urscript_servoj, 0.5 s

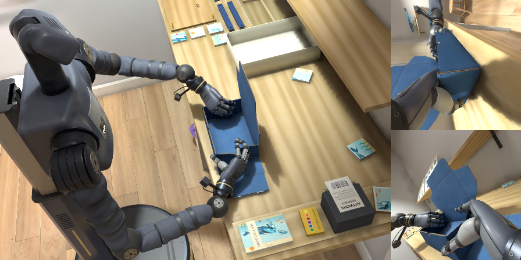R joints 4 12 -18 83 118 -43 -38, 489 -1 848, -4 99 -15, 93 10 37, 94, tips 15 -11 124, 20 96 127, 5 100 125, -7 106 119, -28 99 105. L joints 12 46 -29 102 72 -35 -92, 547 208 814, 74 -2 -67, 0 100 -2, 12, tips 15 -28 124, 21 -56 125, 4 -53 126, -13 -52 122, -27 -52 110. Torso joints 702. Base. Camera 350 -924 2030, 3 66 -75, 97 -19 -13
servoj([0.0715, 0.2054, -0.3178, 1.4522, 2.0514, -0.7581, -0.6638]) # right
rq_move(6) # right
set_thumb([0.015, -0.011, 0.124]) # right
set_index([0.020, 0.096, 0.127]) # right
set_middle([0.005, 0.100, 0.125]) # right
set_ring([-0.007, 0.106, 0.119]) # right
set_little([-0.028, 0.099, 0.105]) # right
servoj([0.2087, 0.7950, -0.5124, 1.7777, 1.2539, -0.6063, -1.6074]) # left
rq_move(224) # left
set_thumb([0.015, -0.028, 0.124]) # left
set_index([0.021, -0.056, 0.125]) # left
set_middle([0.004, -0.053, 0.126]) # left
set_ring([-0.013, -0.052, 0.122]) # left
set_little([-0.027, -0.052, 0.110]) # left
set_torso([0.702])
set_base([0.000, 0.000, 0.0000])

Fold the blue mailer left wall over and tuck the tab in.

servoj([0.0531, 0.2759, -0.3466, 1.5811, 1.9939, -0.6450, -0.4835]) # right
rq_move(0) # right
set_thumb([0.015, -0.029, 0.113]) # right
set_index([0.021, 0.121, 0.115]) # right
set_middle([0.004, 0.122, 0.115]) # right
set_ring([-0.012, 0.123, 0.111]) # right
set_little([-0.029, 0.118, 0.091]) # right
servoj([0.2249, 0.7932, -0.5127, 1.7630, 1.2687, -0.6134, -1.6174]) # left
rq_move(206) # left
set_thumb([0.015, -0.025, 0.124]) # left
set_index([0.021, -0.059, 0.125]) # left
set_middle([0.004, -0.056, 0.126]) # left
set_ring([-0.013, -0.055, 0.122]) # left
set_little([-0.027, -0.055, 0.110]) # left
set_base([0.000, 0.000, 0.0003])
